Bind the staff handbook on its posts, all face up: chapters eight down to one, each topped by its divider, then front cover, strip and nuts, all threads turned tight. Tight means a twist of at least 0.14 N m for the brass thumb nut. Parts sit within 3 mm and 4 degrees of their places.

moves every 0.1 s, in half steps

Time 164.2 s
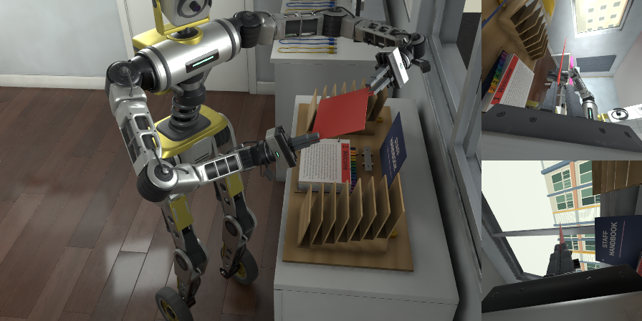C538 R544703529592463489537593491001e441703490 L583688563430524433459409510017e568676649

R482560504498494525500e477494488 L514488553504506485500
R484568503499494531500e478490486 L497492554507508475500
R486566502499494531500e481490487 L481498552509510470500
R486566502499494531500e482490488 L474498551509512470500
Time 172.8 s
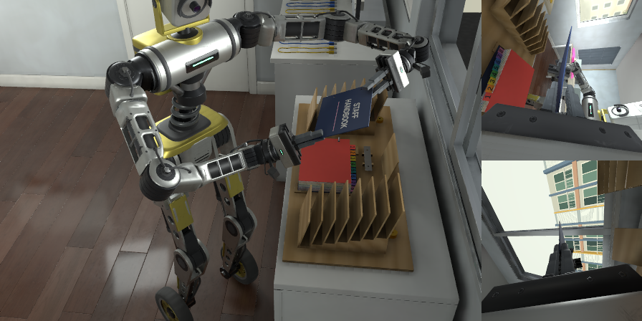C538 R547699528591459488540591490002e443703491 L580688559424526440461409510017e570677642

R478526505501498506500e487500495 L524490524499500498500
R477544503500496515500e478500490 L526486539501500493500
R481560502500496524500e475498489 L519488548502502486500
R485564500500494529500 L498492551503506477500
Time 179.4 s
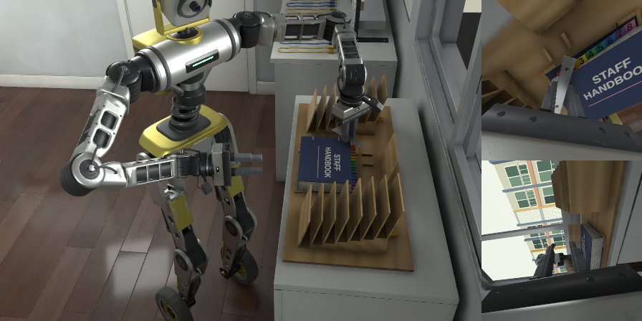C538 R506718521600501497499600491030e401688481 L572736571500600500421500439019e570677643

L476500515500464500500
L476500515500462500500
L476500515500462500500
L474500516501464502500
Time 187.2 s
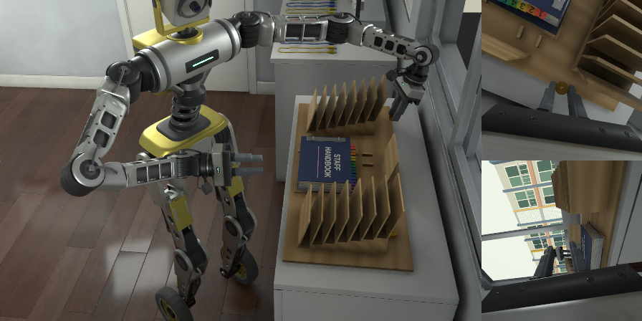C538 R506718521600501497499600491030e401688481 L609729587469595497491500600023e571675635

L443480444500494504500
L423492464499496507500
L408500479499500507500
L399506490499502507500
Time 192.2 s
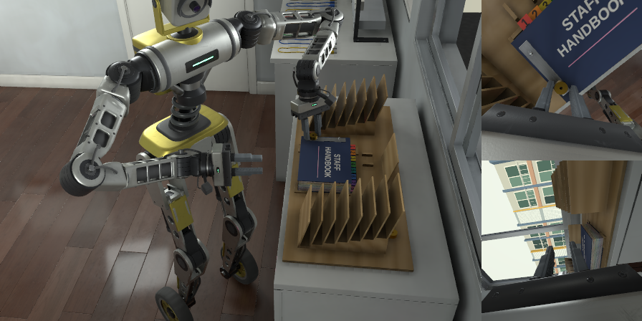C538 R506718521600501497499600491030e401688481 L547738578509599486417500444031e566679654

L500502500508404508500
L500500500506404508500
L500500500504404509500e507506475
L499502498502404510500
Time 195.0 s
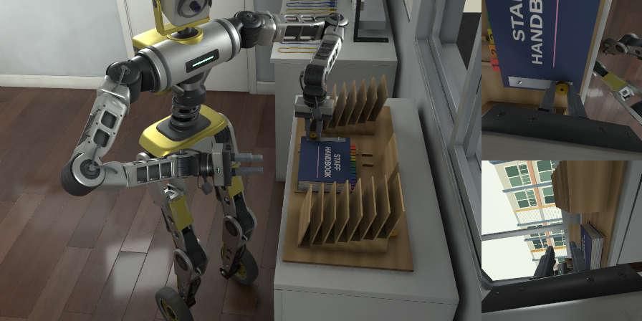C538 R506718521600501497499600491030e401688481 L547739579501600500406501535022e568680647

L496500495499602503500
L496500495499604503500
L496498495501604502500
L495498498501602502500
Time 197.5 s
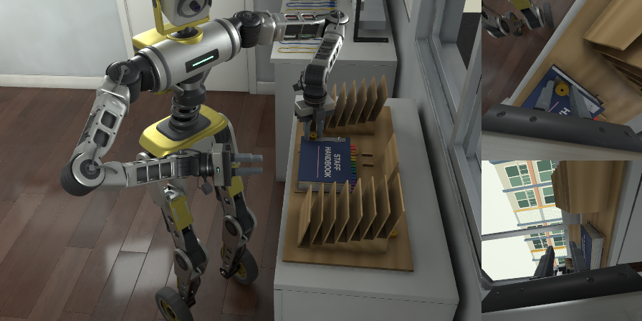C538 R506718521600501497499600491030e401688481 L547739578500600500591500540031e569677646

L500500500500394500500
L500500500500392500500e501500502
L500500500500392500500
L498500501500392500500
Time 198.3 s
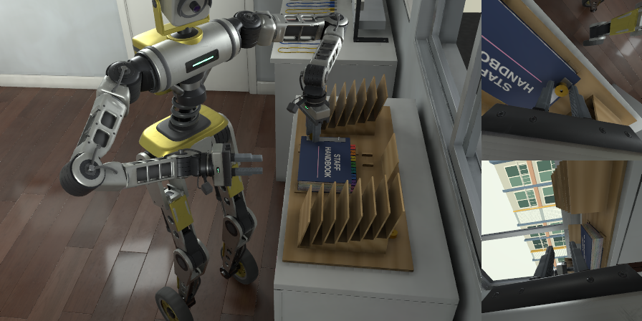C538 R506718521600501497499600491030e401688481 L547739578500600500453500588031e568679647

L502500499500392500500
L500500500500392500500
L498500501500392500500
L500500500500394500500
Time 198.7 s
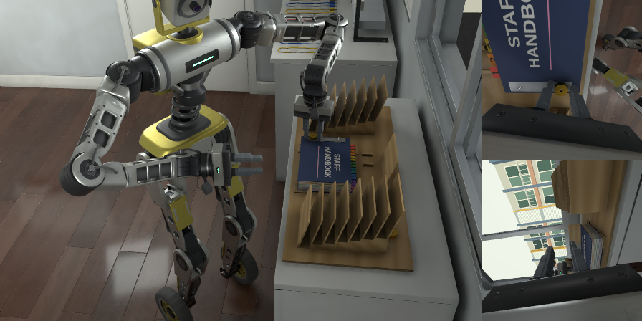C538 R506718521600501497499600491030e401688481 L547739578500600500403500525031e568680647

L500500500500394500500
L500500500500392500500e500500500
L500500500500392500500
L500500500500392500500
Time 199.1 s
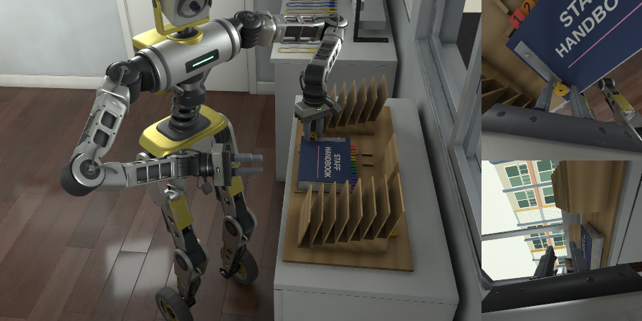C538 R506718521600501497499600491030e401688481 L547739578500600500411500455031e568681647

L500500500502392499500
L500500500502394499500
L500500500500394500500
L500500500500392500500e501498502
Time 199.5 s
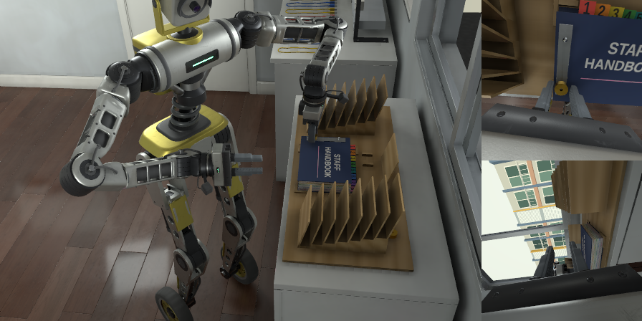C538 R506718521600501497499600491030e401688481 L547739578500600500472500404031e568682647

L500500500500392500500
L500500500500392500500
L500500500500394500500
L500500500500402500500
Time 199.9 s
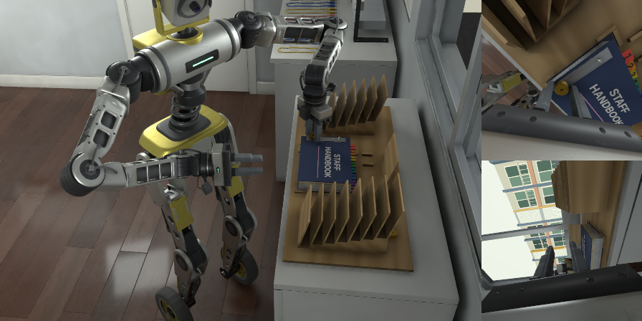C538 R506718521600501497499600491030e401688481 L547739578500600500560500420031e567683647

L500500500500438500500
L500500500500478500500
hold
hold
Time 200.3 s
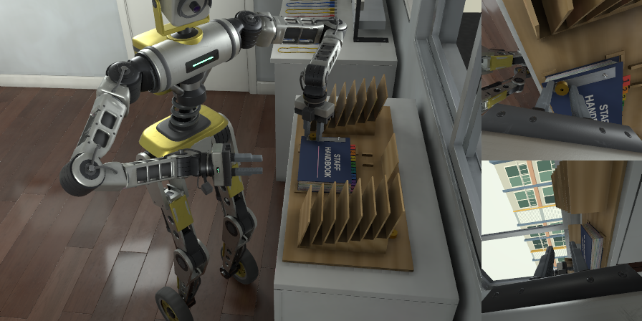C538 R506718521600501497499600491030e401688481 L547739578500600500579500439031e567683647

L498500501500500500469
hold
hold
hold
L498500501500508500500
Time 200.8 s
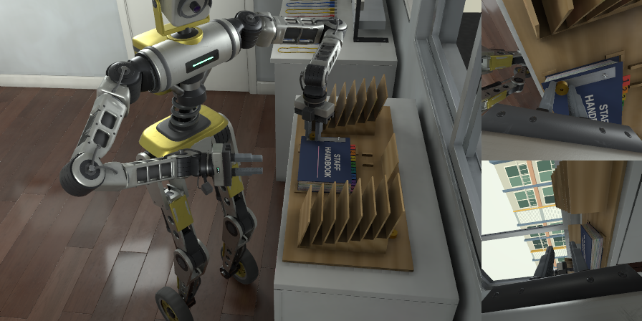C538 R506718521600501497499600491030e401688481 L547739578500600500580500439024e567683647

L498500501500546500500
L498500501500588500500
L500500500500606500500e502492499
L500500500500608500500
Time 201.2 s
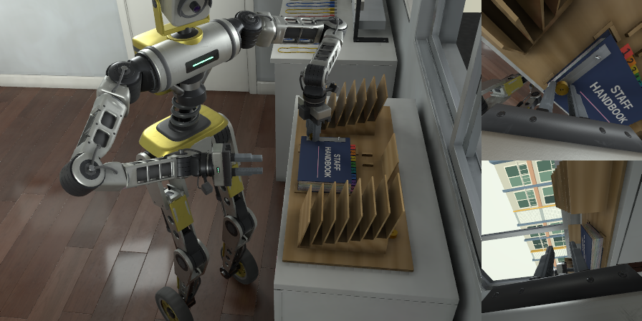C538 R506718521600501497499600491030e401688481 L547739578500600500536500407024e567683647

L500500500500608500500
L500500500500608500500
L499500498500606500500
L499500498500606500500e503490497
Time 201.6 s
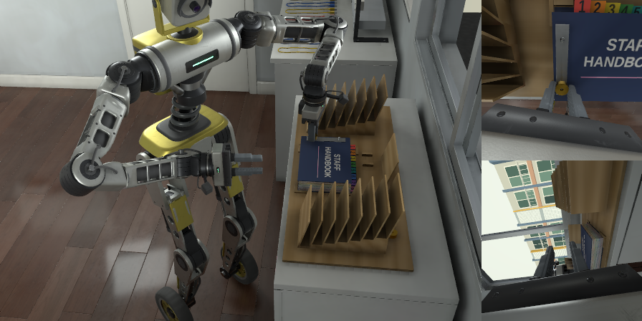C538 R506718521600501497499600491030e401688481 L547739578500600500456500410024e568682647

L499500498500608500500
L499500498500608500500
L499500498500608500500
L499500498500608500500
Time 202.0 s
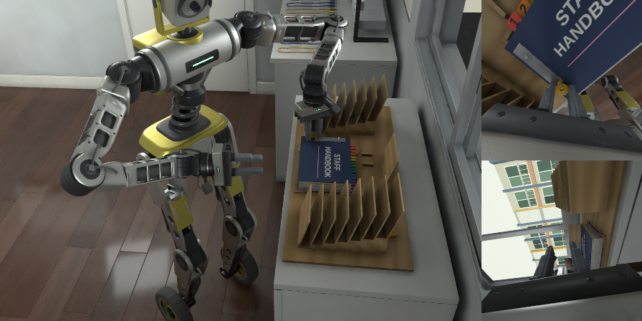C538 R506718521600501497499600491030e401688481 L547739578500600500404500471024e568680647

L498500496500608500500
L498500496500608500500
L498500496498608501500e502488499
L497500497498608501500
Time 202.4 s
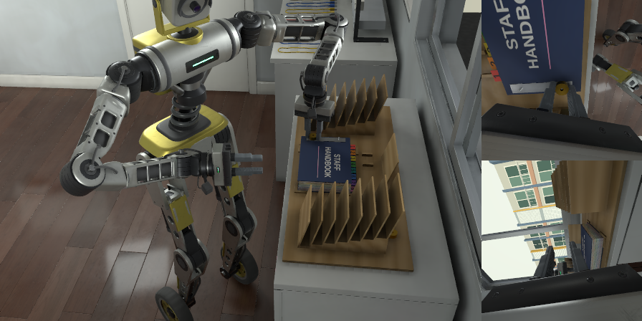C538 R506718521600501497499600491030e401688481 L547739578500600500414500551024e568679647

L497500497498608501500
L497500497501608502500
L497500497501608502500
L497500497498608501500
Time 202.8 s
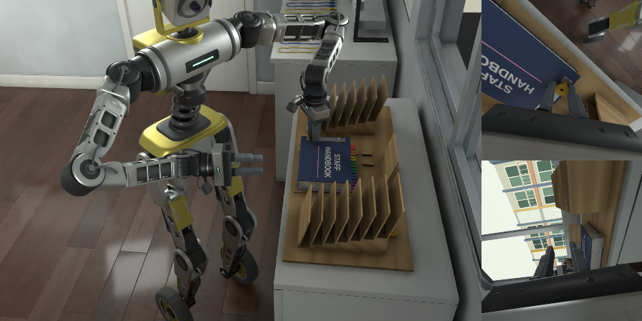C538 R506718521600501497499600491030e401688481 L547739578500600500478500598024e568679647

L497500499498608501500
L500500500500608500500
L499500498500608500500
L499500498500608500500e503488497
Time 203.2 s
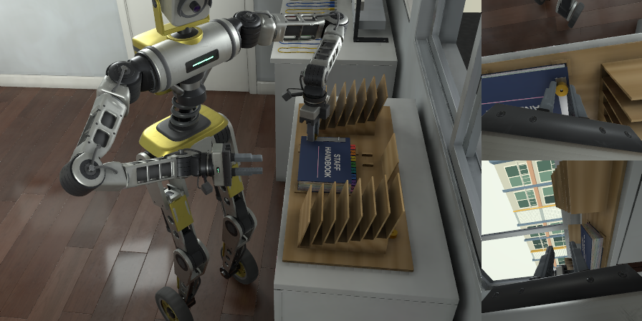C538 R506718521600501497499600491030e401688481 L547739578500600500557500582022e568678647

L499500498500608500500
L499498498500606500500
L499498498500606500500
L498498496500600500500
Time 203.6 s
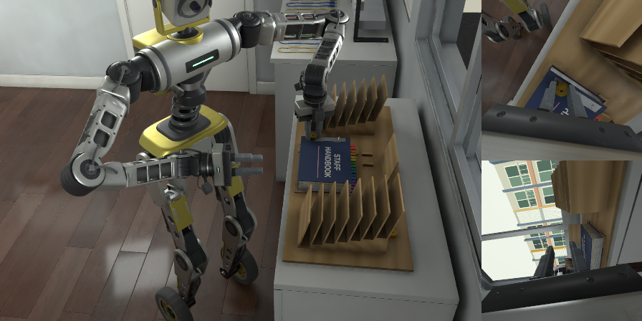C538 R506718521600501497499600491030e401688481 L547739578500600500599500514022e569677647

L498498496500564500500
L498498496500522500510
L497498497500504500509
hold
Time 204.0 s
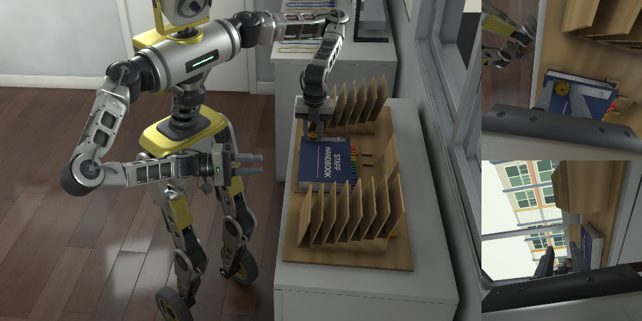C538 R506718521600501497499600491030e401688481 L546739578500600500599500486032e569677646

hold
hold
hold
L502500499500454500500
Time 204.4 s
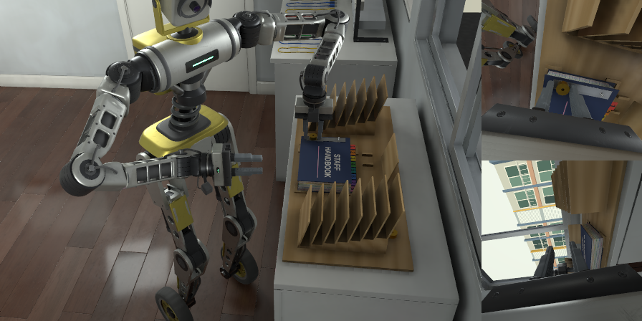C538 R506718521600501497499600491030e401688481 L546739578500600500599500486031e569677646

L502500499500408500500
L500502500500394500500
L498502501500392500500
L500500500500392500500e500498500
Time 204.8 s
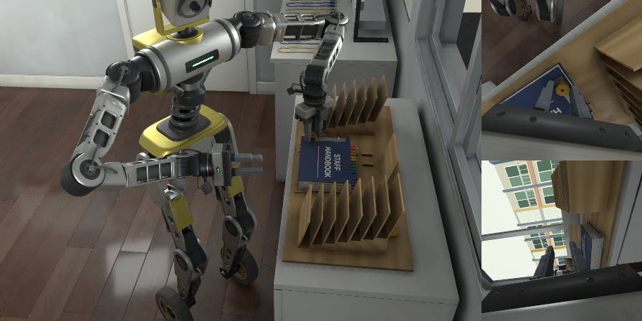C538 R506718521600501497499600491030e401688481 L547739578500600500575500566031e569678646

L501500502500392500500
L500500500500392500500
L500500500500394500500
L500500500500394500500
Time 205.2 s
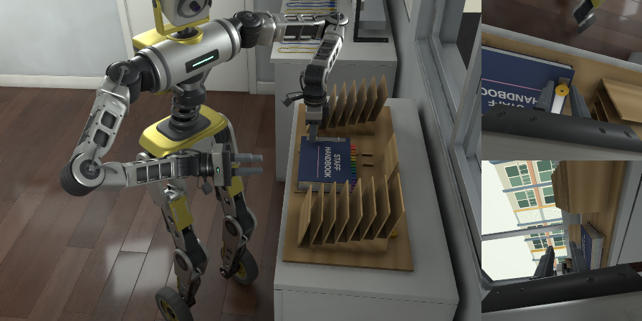C538 R506718521600501497499600491030e401688481 L547739578500600500503500600031e568678647

L500500500500392500500
L500500500500392500500
L500500500500392500500e500498500
L500500500500392500500
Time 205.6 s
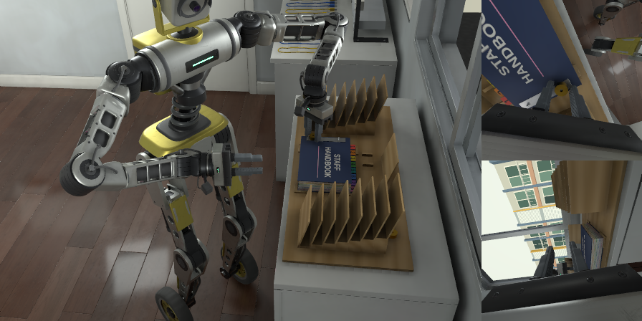C538 R506718521600501497499600491030e401688481 L547739578500600500436500577031e568679647

L500500500500394500500
L500500500500394500500
L500500500500392500500
L500500500500392500500
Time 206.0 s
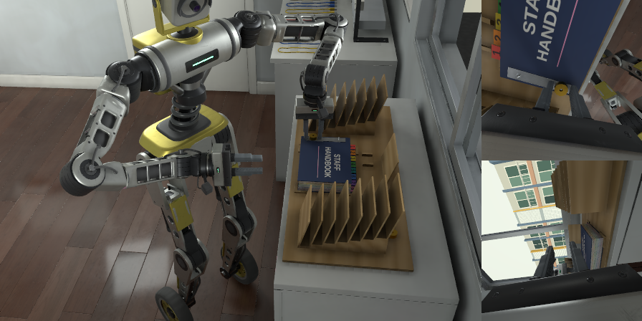C538 R506718521600501497499600491030e401688481 L547739578500600500400500506031e568680647

L500500500502394499500
L500500500502394499500e502500499
L500500500500392500500
L500500500500392500500
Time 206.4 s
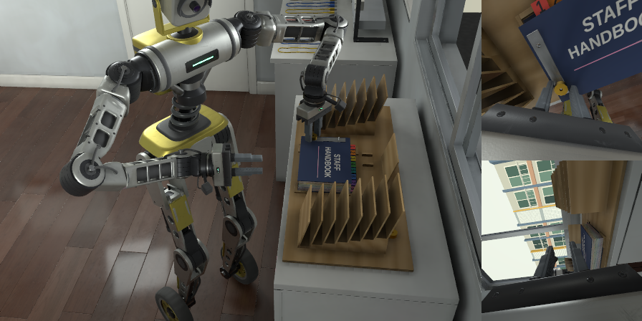C538 R506718521600501497499600491030e401688481 L547739578500600500435500424031e568681647

L500500500500392500500
L500500500500392500500
L500500500500394500500
L500500500502394499500e501502497
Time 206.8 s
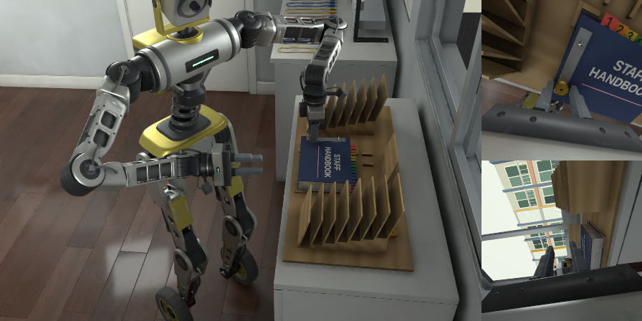C538 R506718521600501497499600491030e401688481 L547739578500600500512500401031e567682647

L500500500502392499500
L500500500500392500500
L498500501500400500500
L500500500500438500500
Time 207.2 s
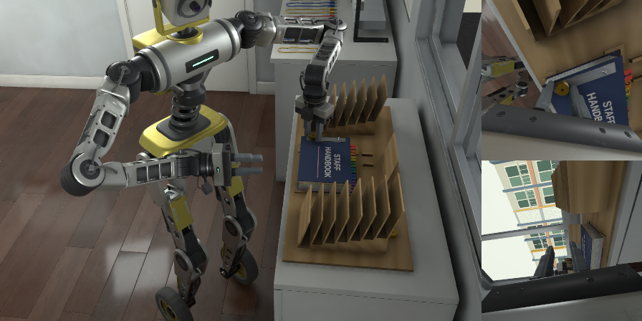C538 R506718521600501497499600491030e401688481 L547739578500600500577500436031e567683647

hold
L500500500
L500500500500500500500
L500500500500500500469
hold
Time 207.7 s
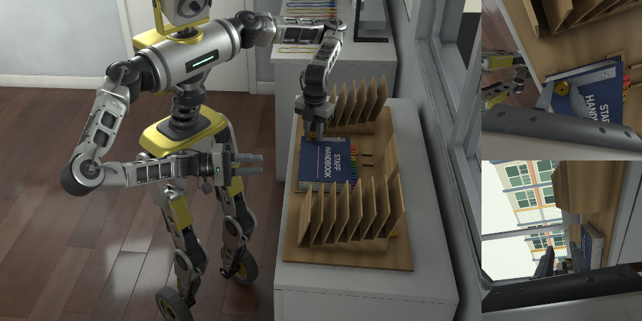C538 R506718521600501497499600491030e401688481 L547739578500600500579500439030e567684647

hold
hold
L498500501500524500500
L498500501500568500500e503490501
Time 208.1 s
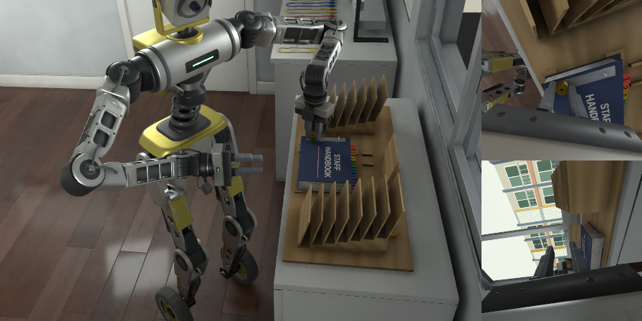C538 R506718521600501497499600491030e401688481 L547739578500600500574500433024e567684647

L498500501500598500500
L500500500500606500500
L500500500500608500500
L500500500500608500500
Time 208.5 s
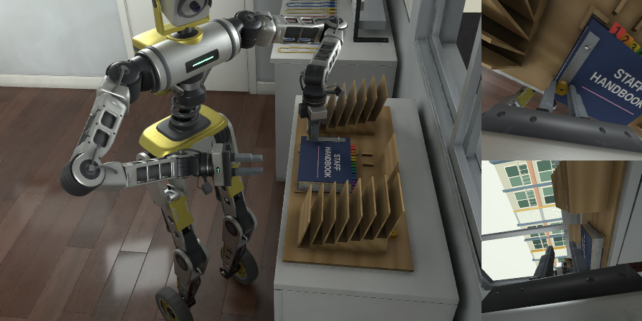C538 R506718521600501497499600491030e401688481 L547739578500600500516500401024e568682647

L500500500500608500500
L499500498500608500500
L499500498500606500500
L499500498500606500500e503492501
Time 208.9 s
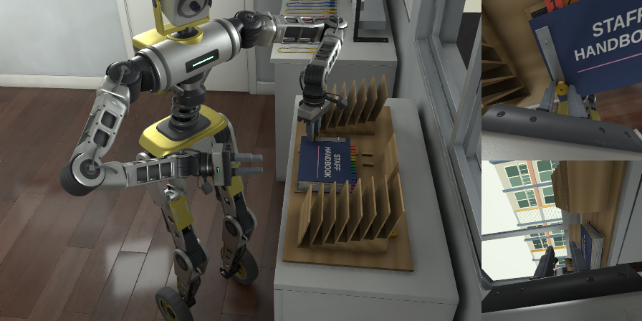C538 R506718521600501497499600491030e401688481 L547739578500600500431501428024e568682647

L499500498500608500500
L499500498500608500500
L499500498500608500500
L499500498500608500500
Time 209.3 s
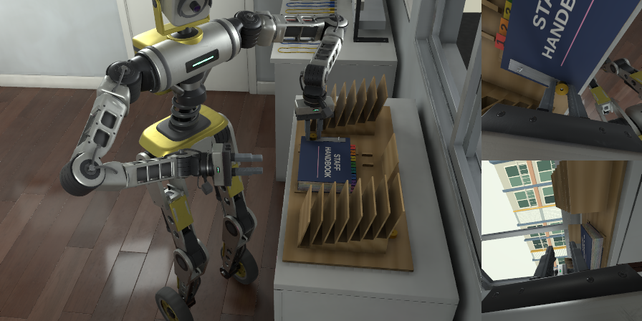C538 R506718521600501497499600491030e401688481 L547739578501600500400501491024e568680647

L498500496500608500500e503490497
L497500497500608500500
L497500497501608502500
L497500497499608503500
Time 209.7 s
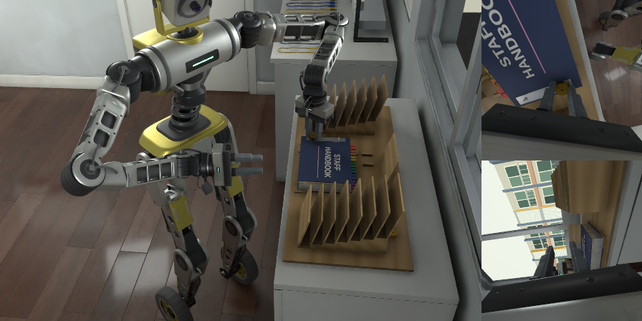C538 R506718521600501497499600491030e401688481 L547739578501600500433500575024e568679647

L497498497499608503500
L497498499500608500500
L497498499500608500500
L496498500501608502500
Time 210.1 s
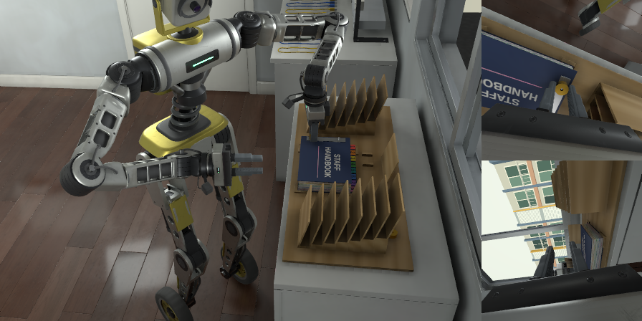C538 R506718521600501497499600491030e401688481 L547739578501600500510500600024e568679647

L496498500501606502500e503492501
L496498500501606502500
L496498500501608502500
L496498500501608502500
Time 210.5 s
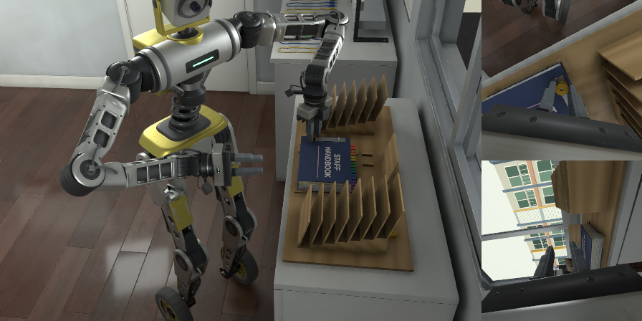C538 R506718521600501497499600491030e401688481 L547739578500600500579500561024e569678647

L496498502500608500500
L498498501500608500500e502490499
L498498501501584502500
L498498501500540500500
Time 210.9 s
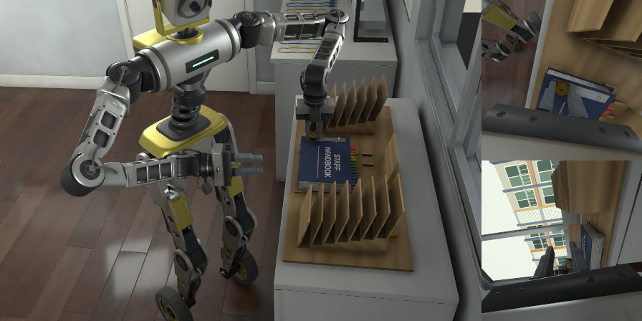C538 R506718521600501497499600491030e401688481 L547739578500600500600500491024e569676647

L498498501500510500510
L498498501500500500507
hold
hold
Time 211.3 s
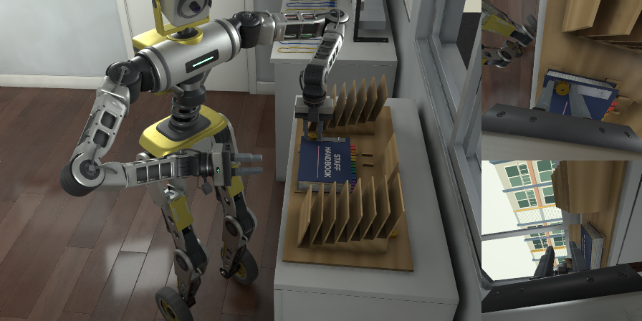C538 R506718521600501497499600491030e401688481 L547739578500600500599500486031e569676647

hold
hold
L500500500501454502500
L500500500501408502500
L500500500500394500500
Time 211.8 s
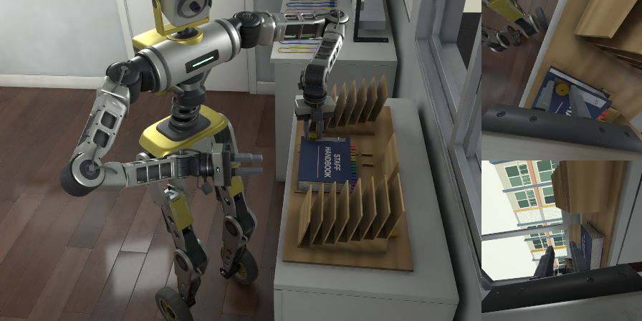C538 R506718521600501497499600491030e401688481 L547739578499600500599501511031e569677647

L500500500500394500500
L500502500500392500500
L500500500500392500500
L500500500500394500500e500498500
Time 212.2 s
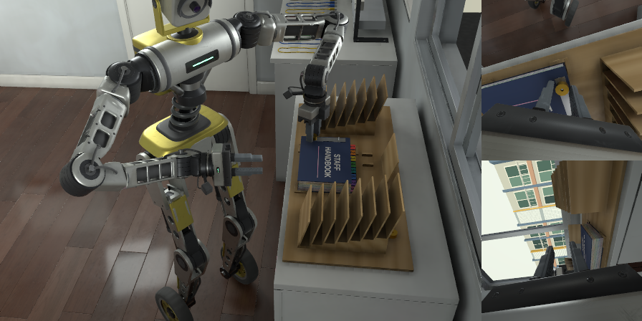C538 R506718521600501497499600491030e401688481 L547739578500600500560500580031e568678647

L500500500500394500500
L500500500500392500500
L500500500500392500500
L500500500500392500500
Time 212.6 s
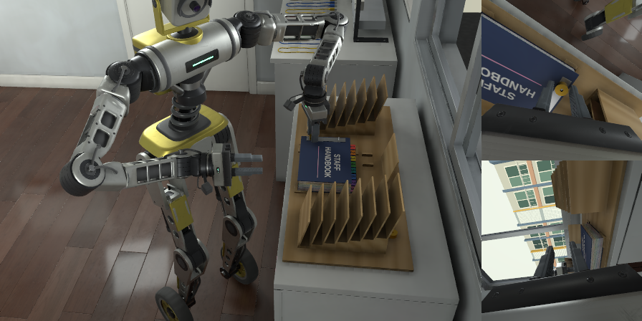C538 R506718521600501497499600491030e401688481 L547739578500600500482500598031e568679647

L500500500500392500500
L500500500500394500500e500498496
L500500500500394500500
L500500500500392500500
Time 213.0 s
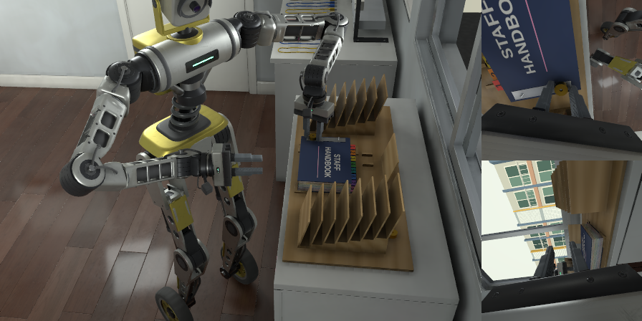C538 R506718521600501497499600491030e401688481 L547739578500600500416500554031e568679647

L500500500500392500500
L500500500500392500500
L500500500500392500500
L500500500500394500500
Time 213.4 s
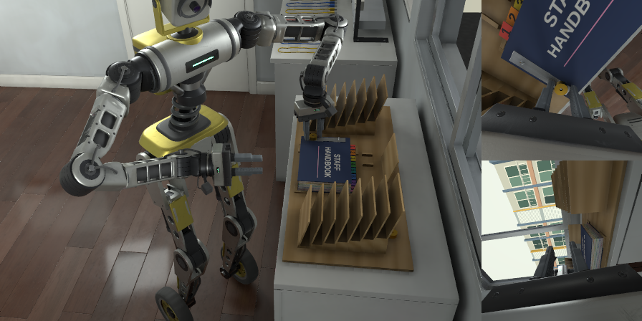C538 R506718521600501497499600491030e401688481 L547739578500600500406500465031e568681647

L500500500500394500500
L500500500500392500500e500498500
L500500500500392500500
L500500500500392500500
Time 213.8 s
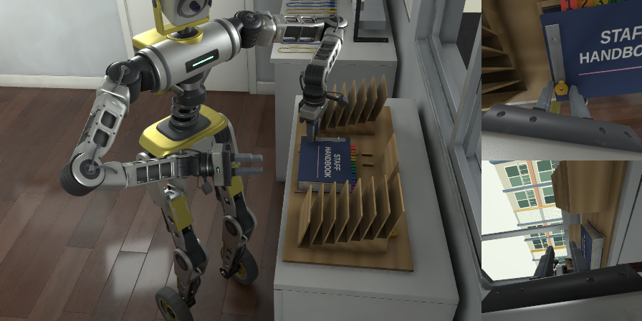C538 R506718521600501497499600491030e401688481 L547739578500600500462500408031e568681647

L500500500500392500500
L500500500500394500500
L500500500500394500500
L500500500500392500500
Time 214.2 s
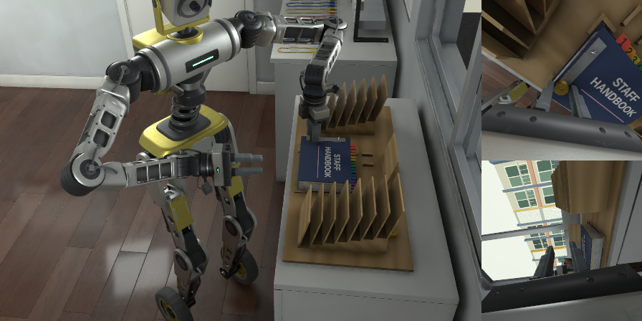C538 R506718521600501497499600491030e401688481 L547739578500600500541500409031e567683647

L500500500500400500500e500498496
L500500500500438500500
hold
hold
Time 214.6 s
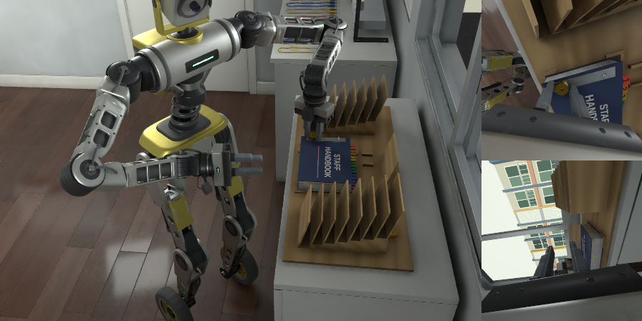C538 R506718521600501497499600491030e401688481 L547739578500600500579500439031e567683647

hold
L500500500501500502469
hold
hold
hold
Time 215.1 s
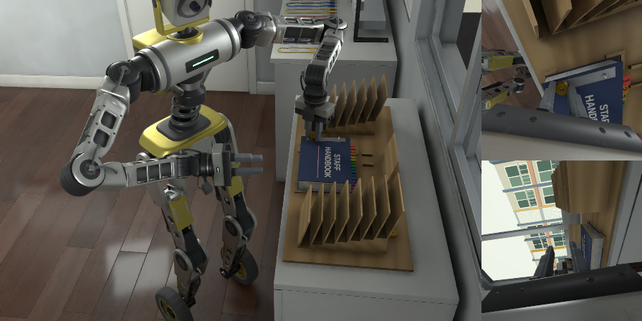C538 R506718521600501497499600491030e401688481 L547739578500600500579500439024e567683647

L498500501500524500500
L498500501500568500500
L498500501500598500500
L498500501500606500500
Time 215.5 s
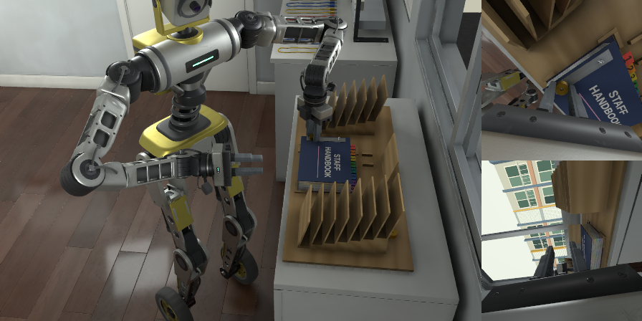C538 R506718521600501497499600491030e401688481 L547739578500600500554500416024e567682647

L500500500500608500500
L500500500500608500500
L499500498500608500500
L499500498500608500500e504490498
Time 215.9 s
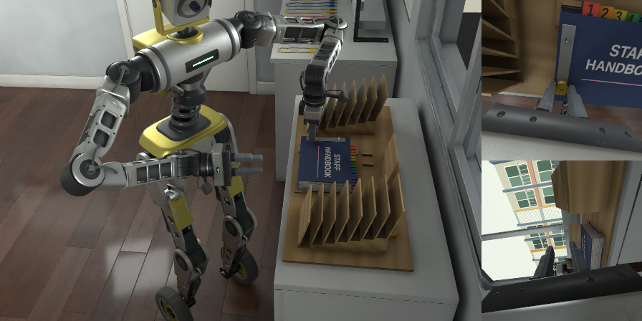C538 R506718521600501497499600491030e401688481 L547739578500600501465501406024e568682647

L499500498498608501500
L499500498498608501500
L499500498500608500500
L499500498500608500500
